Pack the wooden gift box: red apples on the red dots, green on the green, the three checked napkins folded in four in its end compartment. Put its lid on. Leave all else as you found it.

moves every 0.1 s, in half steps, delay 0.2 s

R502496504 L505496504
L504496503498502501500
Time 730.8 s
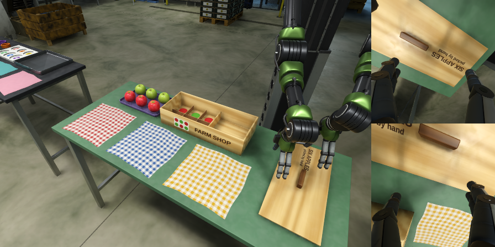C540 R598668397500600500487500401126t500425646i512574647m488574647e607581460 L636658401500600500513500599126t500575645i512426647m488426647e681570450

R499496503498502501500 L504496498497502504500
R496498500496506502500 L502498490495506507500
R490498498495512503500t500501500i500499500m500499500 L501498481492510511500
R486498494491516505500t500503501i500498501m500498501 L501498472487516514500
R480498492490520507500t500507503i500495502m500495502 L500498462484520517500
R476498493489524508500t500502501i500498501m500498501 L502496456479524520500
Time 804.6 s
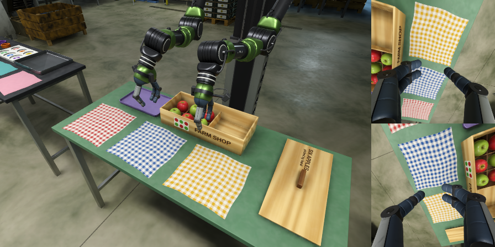C540 R465620433499600500569501572033t500475645i512525646m488525646e510577528 L518620400501600500462501408041t500528645i512471646m488471646e582577483

R494488485499496498500t500505499i500496500m500496500 L477488483i500502500m500502500
R499492494t500498501i500500501m500500501 L489492492t500490497i500508498m500508498
L496494497t500498500i500502500m500502500
L501496502t500492498i500507499m500507499
Lt500504502i500499501m500499501
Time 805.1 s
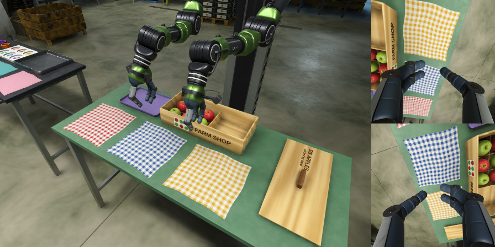C540 R463617428500600500566500575027t500478645i512522646m488522646e507569522 L511618395500600500457500409026t500521644i512478646m488478646e577565476

Li500498501m500498501
hold
hold
Lt500501500
hold
hold
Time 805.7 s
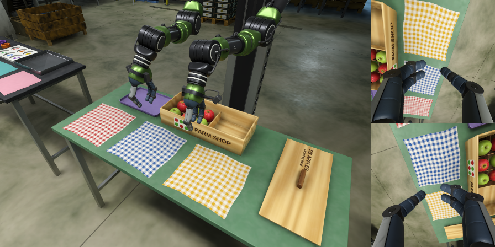C540 R463617428500600500566500575029t500476646i512523647m488523647e507569522 L511617395500600500458500409030t500524646i512477647m488477647e577565476

B502496500
B506485500
B512473500
B514467500
B512472500
L494498506 B506486500
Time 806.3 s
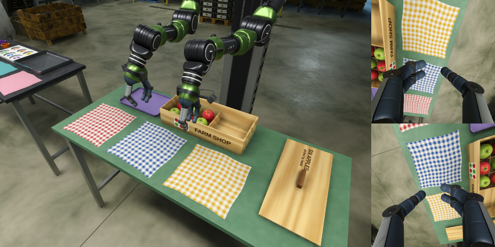C540 R457617429500600500566500575029t500476646i512523647m488523647e500569523 L505617395499600500458500409030t500524646i512477647m488477647e570565477

hold
B500501500
B500500501
L508498502500500500500 B500499501
B501497500
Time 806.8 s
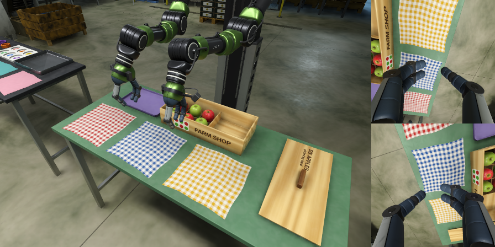C540 R449617430500600500566500575029t500476646i512523647m488523647e492570524 L497617397499600500458500409030t500524646i512477647m488477647e562566479

L480500506 B503494499
B503493499
B503493500
B503493500
B503493500
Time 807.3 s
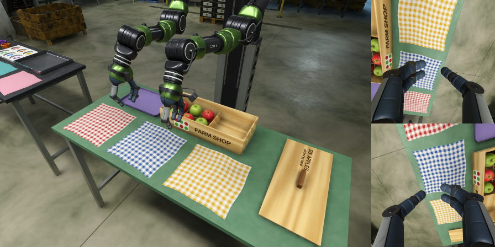C540 R444618431501600500567499575029t500476646i512523647m488523647e490569524 L493617397500600500457500410030t500524646i512477647m488477647e559565479

B503493500
B503493501
R496500502 B504492500
B504491500
B504490500
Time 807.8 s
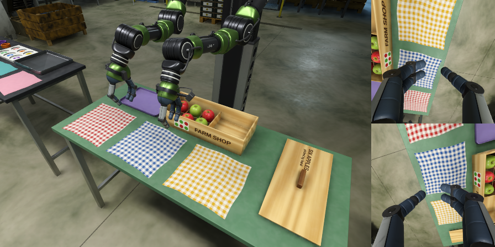C540 R443617431500600500566500575029t500476646i512523647m488523647e486569525 L491617398500600500458500409030t500524646i512477647m488477647e555565479

B504490500
B504490500
B504490500
B504490500
B504491500
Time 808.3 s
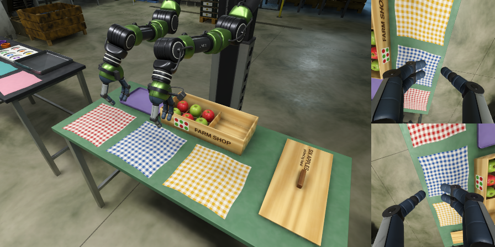C540 R436617432500600500566500575029t500476646i512523647m488523647e480569526 L484617399500600500458500409030t500524646i512477647m488477647e550565480

B504491500
B504491500
B504491500
B504491500
B504491500
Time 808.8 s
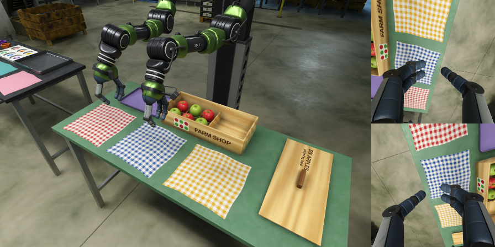C540 R430618432500600500566500575029t500476646i512523647m488523647e474569526 L479617399500600500458500409030t500524646i512477647m488477647e544565481

B504492500
B503493500
B503494500
B502494500
B502495500
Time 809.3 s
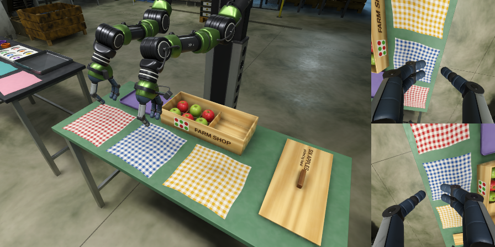C540 R426618433500600500566500575029t500476646i512523647m488523647e469569527 L474617400500600500458500409030t500524646i512477647m488477647e539565482

B502496500
B502497500
B501497500
hold
B500499500
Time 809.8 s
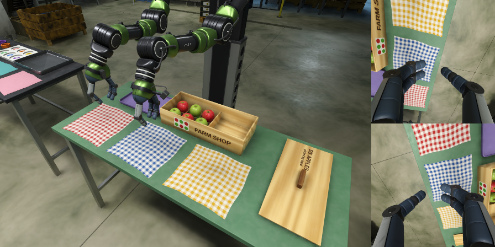C540 R423618434500600500566500575029t500476646i512523647m488523647e467569527 L471617400500600500458500409030t500524646i512477647m488477647e536565482

hold
hold
hold
hold
hold
hold
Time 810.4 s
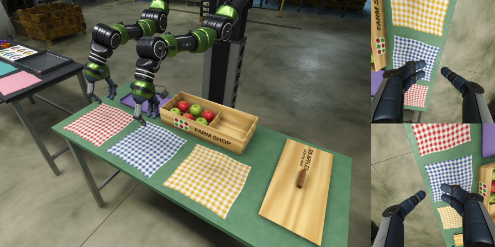C540 R423617434500600500566500575029t500476646i512523647m488523647e466569528 L471617400500600500458500409030t500524646i512477647m488477647e536565482

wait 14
R502502504 L502502504
R502508504e497502495 L502508504e497502495
R502520504e497514495 L502520504e497514495
R502530504e497526495 L504530503e497526495
R501540502e497534495 L504540503e497534495
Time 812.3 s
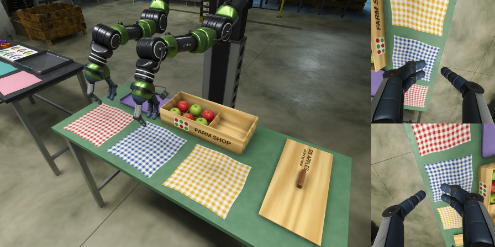C540 R422618434500600500566500575029t500476646i512523647m488523647e466569528 L471618400500600500458500409030t500524646i512477647m488477647e536565482

R501550502e497540495 L504550503e497538495
R502560504e497544495 L502560504e497542495
R502558504e498544496 L502558504e495542496
R502554504e497544495 L502552504e495542496
R502548504e497542495 L502548504e497542495
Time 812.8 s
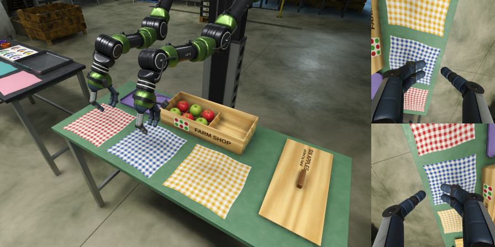C540 R422628434500600500566500575029t500476646i512523647m488523647e466578528 L471628400500600500458500409030t500524646i512477647m488477647e536575482

R502548504e497542495 L502548504e497540495
R502546504e497540495 L502546504e497540495
R501544502e497540495 L502544504e497538495
R501546502e497540495 L501546502e497540495
R501546502e497542495 L501546502e497542495
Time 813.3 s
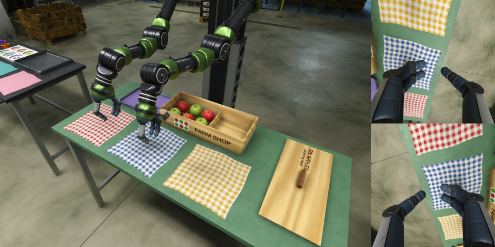C540 R423640434500600500566500575029t500476646i512523647m488523647e466590528 L471640401500600500458500409030t500524646i512477647m488477647e536586482

R502550504e497546495 L504550503e497544495
R502552504e497546495 L504550503e497544495
R502550504e497544495 L504550503e497544495
R502550504e497544495 L502550504e497542495
R502546504e497542495 L502546504e497542495
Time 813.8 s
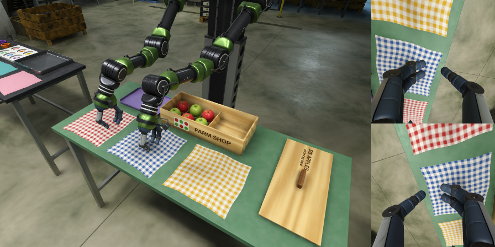C540 R422651434500600500566500575029t500476646i512523647m488523647e466601528 L471651400500600500458500409030t500524646i512477647m488477647e536597482

R502548504e497542495 L502548504e495540496
R501548502e497542495 L502548504e497540495
R501548502e497542495 L502548504e497542495
R501546502e497544495 L501546502e497542495
R502550504e498546496 L501550502e497544495
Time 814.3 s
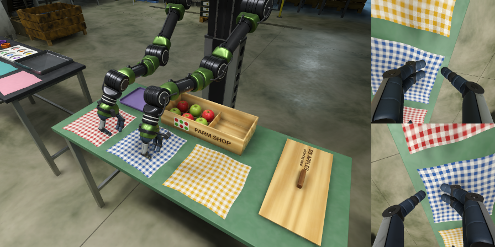C540 R422662434500600500566500575029t500476646i512523647m488523647e466612528 L471662401500600500458500409030t500524646i512477647m488477647e536608482

R502550504e498546496 L502550504e497544495
R502550504e498544496 L504550503e498544496
R501546502e497542495 L504546503e498542496
R501544502e497542495 L504544503e497542495
R501538502e497542495 L502540504e497542495
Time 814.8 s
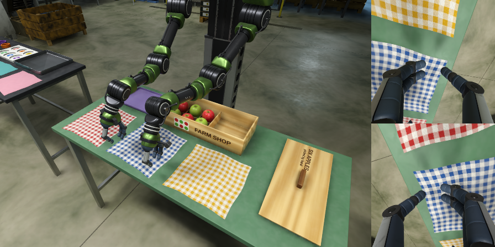C540 R422674434500600500566500575029t500476646i512523647m488523647e466623528 L471673401500600500458500409030t500524646i512477647m488477647e536619482

R502530504e497538495 L501530502e495536496
R502520504e497524495 L501520502e495522496
hold
hold
hold
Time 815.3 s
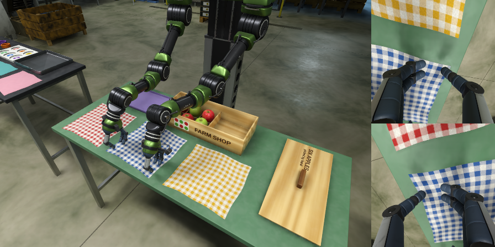C540 R422682434500600500566500575029t500476646i512523647m488523647e466633528 L471682400500600500458500409030t500524646i512477647m488477647e536629482

R496502502 L497502504
R490506503500498500500 L491506505
R479510502502496499500 L481512503502500499500
R471516502502494499500 L477518503
R474518502 L480518504502502499500
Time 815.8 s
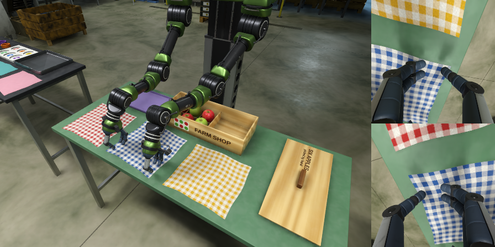C540 R422683434500600500566499575029t500476646i512523647m488523647e466633527 L470682401500600500458500409030t500524646i512477647m488477647e535629482

R484520504500496500500 L487518505
R493516504500498500500 L496514505
R496510502 L502512504500500500500
R499506503t500499500 L504506503
hold
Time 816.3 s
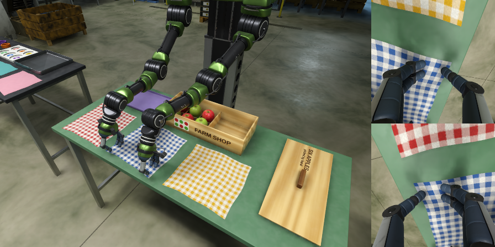C540 R417687434501600501564498577029t500476646i512523647m488523647e463631527 L466686401501600501457502410030t500524646i512477647m488477647e532623480

hold
Rt500498501
Rt500497501
Rt500501501i500497500m500497500 Lt500498500i500503500m500503500
Rt500507498i500494498m500493498 Lt500493498i500506498m500506498
Rt500515495i500487496m500487496 Lt500485495i500512496m500512496
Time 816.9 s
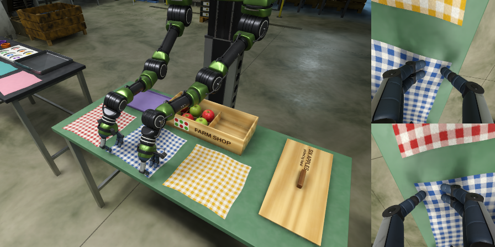C540 R417687434501600501564499577028t500477645i512523647m488523647e462630526 L466687401501600501457501410029t500523645i512477647m488477647e531622480

Rt500518493i500485495m500485495 Lt500482493i500515495m500515495
Rt500515494i500487496m500488496 Lt500485494i500513496m500513496
Ri500491498m500491498 Lt500489496i500511497m500510497
Rt500503500i500496500m500496500 Lt500496500i500505500m500504500
Rt500500502i500499501m500499501 Lt500501502i500501501m500501501
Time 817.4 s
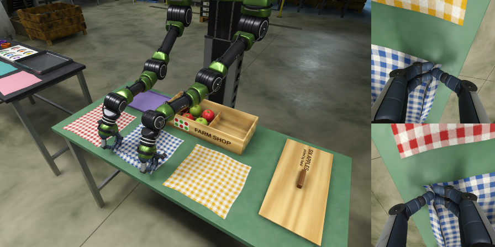C540 R417688434501600501564498577000t500494640i512509642m488509643e462630526 L466688401501600501457502410000t500505639i512493642m488493642e532622480

Rt500505499i500496499m500495499 Lt500499501i500502500m500503500
Rt500504499i500496499m500496499 Lt500500501i500501500m500502500
Rt500511495i500491496m500490496 Lt500493498i500506498m500507498
Rt500514493i500488495m500488495 Lt500487493i500512495m500512495
Rm500487495 Lt500486493i500513495m500513495
Rt500514493i500488495
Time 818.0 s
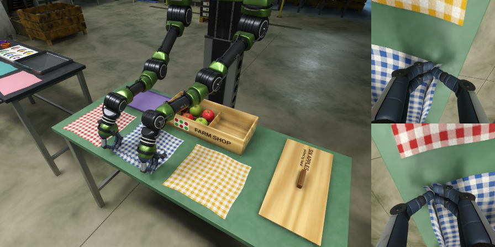C540 R417688434501600501564498577000t500493641i512508644m488508644e462630526 L466688401501600501457502410000t500505641i512493644m488493644e532622480

hold
Ri500488495 Lt500486492i500513494m500513494
R502500504m500487494
hold
R503496505t500515492 L505494504
R505492509i500487494 L506490508
R508482511 L508482511
R510474515 L511474517
R512468519 L515468519
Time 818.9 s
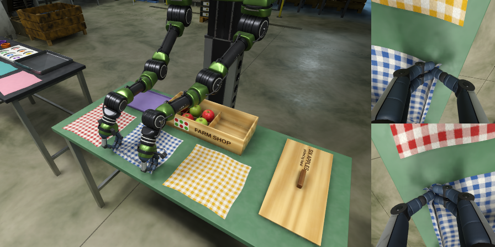C540 R417687434501600502564498577000t500494641i512507644m488508644e463631527 L466687401501600501457502410000t500504641i512495644m488494644e532623480

R513466520 L515466519
R511468517 L514470518
R510476515 L510476515
R507482510 L508482511
hold
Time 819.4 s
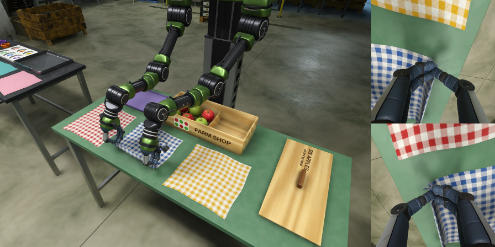C540 R419681438501600501564499577000t500494641i512507644m488508644e464636530 L469681405501600501457501410000t500504641i512495644m488494644e534630483

hold
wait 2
R505498509 L506498508
R507498514 L510498515
R516498526 L518498529
R520496534 L523498540
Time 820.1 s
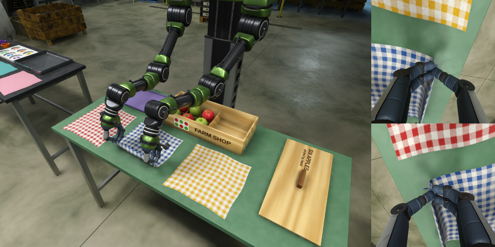C540 R420679438501600501564498577000t500494641i512507644m488508644e465637530 L469679406501600501457502410000t500504641i512495644m488494644e535632484

R527498542 L530498548
R529498546 L532498551
R529498546 L531498549
R526498545 L530500548
R520498534 L524498537
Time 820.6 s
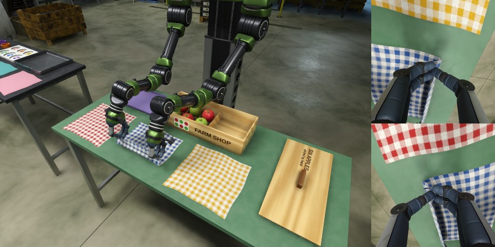C540 R424679446501600501564499577000t500494641i512507644m488508644e468644536 L474679413501600501457501410000t500504641i512495644m488494644e540642490

R515500524 L517498527
R509498513 L510498515
hold
hold
hold
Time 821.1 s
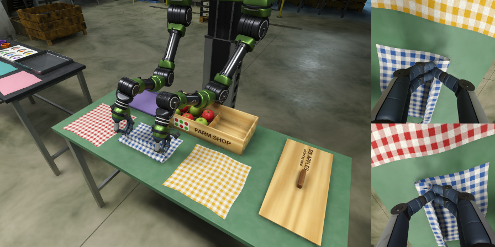C540 R428679452501600501564499577000t500494641i512507644m488508644e471650541 L478679421501600501457501410000t500504641i512495644m488494644e544648496

hold
R501488502e498486496 L501488502e498486496
R501474502e498472496 L501474502e498472496
R501454502e497456495 L501454502e498456496
R501440502e497446495 L501440502e495446496
R501436502e497442495 L501436502e495442496
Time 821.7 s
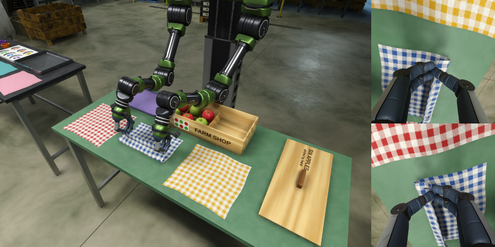C540 R429677452501600502564498577000t500495641i512507644m488508644e471648541 L479677421501600501457502410000t500504641i512495644m488494644e544647496

R501440502e497442495 L501440502e497442495
R501446502e498444496 L503446501e498444496
R501448502e498444496 L503446501e498446496
R501454502e499448498 L503454501e499448498
R501468502e500456500 L501468502e500456500
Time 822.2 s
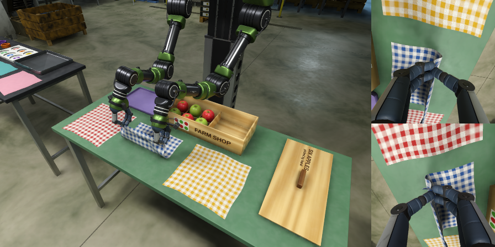C540 R429665452501600501564498577000t500495641i512507644m488508644e471637541 L479665421501600501457502410000t500504641i512495644m488494644e543635495

hold
hold
hold
R501496502
hold
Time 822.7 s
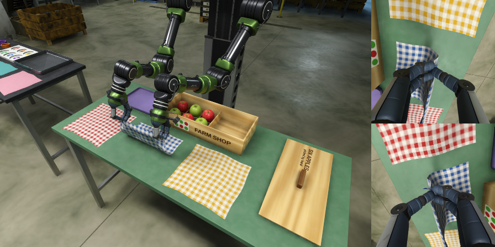C540 R429659452501600501564498577000t500495641i512507644m488508644e471630541 L479659421501600501457502410000t500504641i512495644m488494644e544628496

hold
R504500507 L506500508
R507506512500498500500 L509504513
R511514521 L515514524500502500500
R518522529500496500500 L520520533
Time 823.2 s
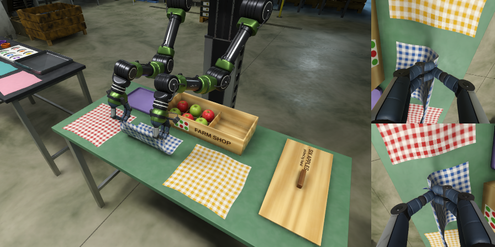C540 R429659452501600501564498577000t500495641i512507644m488508644e471630542 L479659421501600501457502410000t500504641i512495644m488494644e544628496

R521528536500496500500 L525528539500504500500
R523530540500496500500 L527530542500504500500
R522532538500496500500 L527532542500504500500
R521534536500496500500 L525532539500504500500
R520534534 L524534537
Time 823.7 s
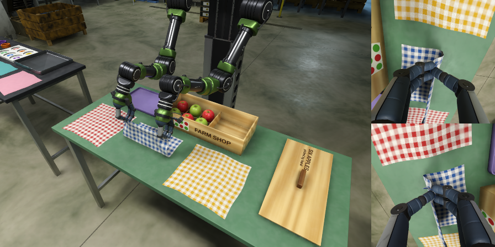C540 R432664458501600501562498579000t500495641i512507644m488508644e474635548 L483664428501600501455501411000t500504641i512495644m488494644e548634501

R520534533500498500500 L521534536
R519534531 L520534534502502499500
R518534529500498500500 L519532531
R517532527 L519532528
R516532526 L519534526
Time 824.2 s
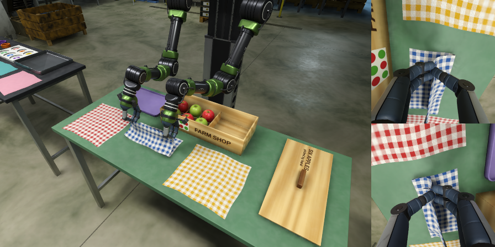C540 R437672466501600501560498580000t500495641i512507644m488508644e477641556 L488671436501600501453502412000t500504641i512495644m488494644e555640509

R513532525 L515532524
R512530523 L515532524
R514530522 L515532524
R513530520 L514530522
R511524517 L512524519
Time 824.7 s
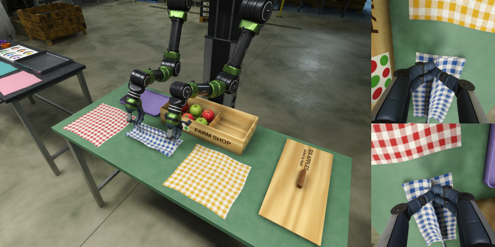C540 R440679471501600501559498580000t500495641i512507644m488508644e480645563 L491679441501600502453502412000t500504641i512495644m488494644e559644514

R507518512 L509518513
L505510509
R503504505
hold
hold
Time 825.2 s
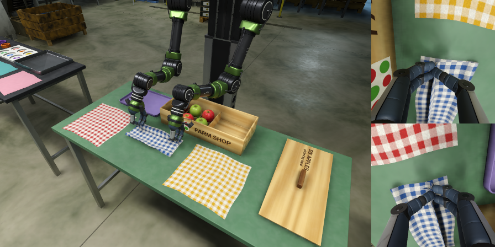C540 R442684474501600501559498580000t500495641i512507644m488508644e482646566 L493684445501600502453502412000t500504641i512495644m488494644e562646517

hold
R498500496 L500498496
R496500493 L495500491
R493500488 L493500486
R492500489 L492502484
R492500489 L493500486
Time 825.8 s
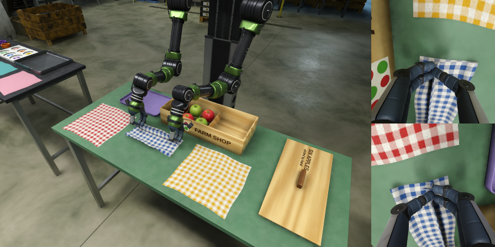C540 R441685473501600501559498580000t500495641i512507644m488508644e482646566 L493685444501600502453502412000t500504641i512495644m488494644e562646517

R493500490 L493500488
R496498493 L496500493
hold
hold
hold
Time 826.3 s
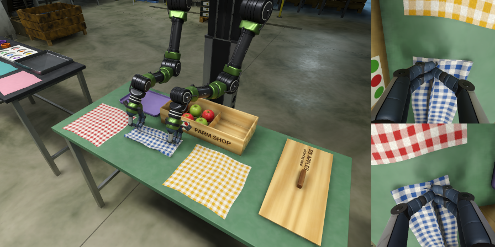C540 R440685471501600501559498580000t500495641i512507644m488508644e480645563 L491685441501600502453502412000t500504641i512495644m488494644e560645514

R502500504t500514493i500488495 Lt500486493i500512494
R503500505t500507497i500494497m500493497 L505498504t500493497i500505497m500506497
R505498509t500493502i500506501m500506501 L506498506t500508502i500493501m500493501
R506498511t500483504i500515502m500514502 L507498510t500518504i500484502m500484502
R508498511t500480504i500516502m500516502 L507498512t500521504i500482502m500482502
R507496510t500487503i500511502m500511502 L507496512t500514503i500488502m500488502
R507492510t500495501 L507494512t500505501
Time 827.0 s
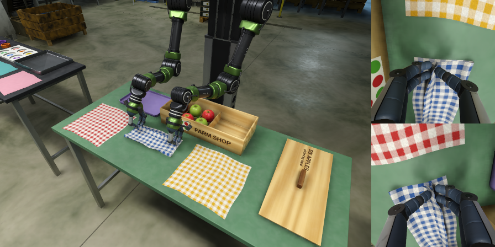C540 R440685472501600501559498580014t500484644i512516646m488516646e481645564 L492685442501600502453502412013t500515644i512485645m488485646e561645515

R506490511m500501500 L507490512m500499500
R507486512 L507486512
R508480511 L507480510
R508472511 L507472510
R507464510 L507464510
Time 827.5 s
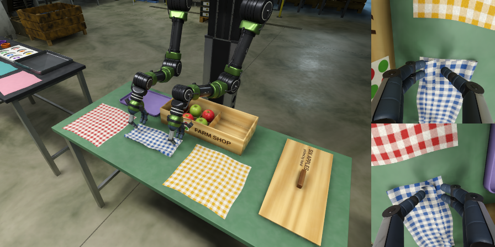C540 R441683474501600501559499580030t500476646i512523647m488523647e482646566 L493683444501600502453502412030t500524646i512477647m488477647e562646517

R505458509 L506460511
R504456507 L505456509
R503460505 L503460505
R502466504 L502466504
L501478502
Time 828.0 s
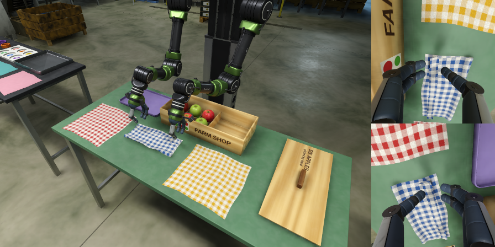C540 R443675475501600501559499580030t500476646i512523647m488523646e482646566 L494675446501600502453502412030t500524646i512477647m488477647e562646517

R501488502
hold
hold
hold
R503504496t500501500i500499500m500499500 L498502501t500498500i500501500m500501500
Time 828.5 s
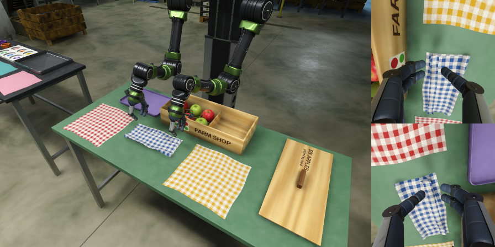C540 R443672476501600501559498580030t500476646i512523647m488523646e481646565 L494672446501600502453502412030t500524646i512477647m488477647e561645516

R502510490500498500500t500504500i500496500m500497500 L493508499498500501500t500496500i500504500m500503500
R502520478t500507498i500495499m500496499 L482520496t500493498i500505499m500505499
R503528471498496501500t500504500i500496500m500497500 L475530495t500496500i500504500m500503500
R502536465t500504499i500497499m500497500 L469536494498500501500t500497499i500503499m500502499
R503540462498496501500t500509497i500492498m500493498 L468540494t500491497i500507498m500507498
R502538465t500503500i500496500m500496500 L469540494496498502500t500497500i500504500m500504500
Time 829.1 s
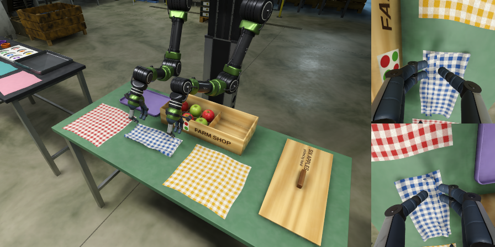C540 R443676472501600501558499581020t500481645i512518647m488519646e481645563 L491676445501600501453502412020t500518645i512481647m488481646e560645516

R504536469498498501500t500502500i500498500m500498500 L475538495
R502534478498498501500t500508497i500494498m500494498 L485532497i500499501m500498501
R502530487t500499500i500499500m500500501 L493528499499500503500t500493498i500505499m500505499
R502522495t500505498i500495498m500495498 L498520501t500498500i500502500m500501500
R502516499t500495503i500503502m500502502 L501516502t500493497i500506498m500506498
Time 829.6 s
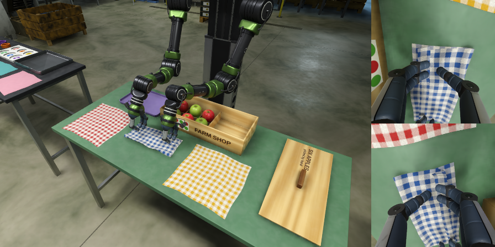C540 R443684465500600501557499582005t500490643i512512645m488513645e481643560 L485684444500600500454500411013t500515645i512485646m488484646e557644515

Rt500501500i500499500m500499500 Lt500504502i500498501m500499501
Rt500506498i500495499m500495499
Rt500497501i500503501m500502501 Lt500505502
hold
R501500502i500505502
